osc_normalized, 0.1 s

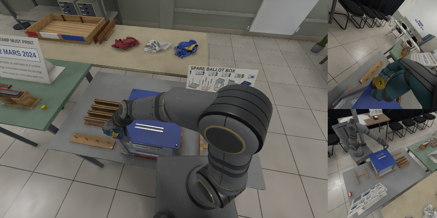R 254 369 262, 0 -1 -100, 12 99 -1, 31, tips 13 17 104, 17 61 106, 4 61 105. Base. Head 0 56. Camera 10 159 819, 56 0 -83, 0 -100 0

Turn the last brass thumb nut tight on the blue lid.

[0.000, 0.000, 0.000, 0.005, -0.004, 0.313, 0.22, 0.000, 0.000, 0.000, 0.000, 0.000, 0.000, 0.000, 0.000, 0.000, 0.000, 0.000, 0.000, 0.000, 0.000]
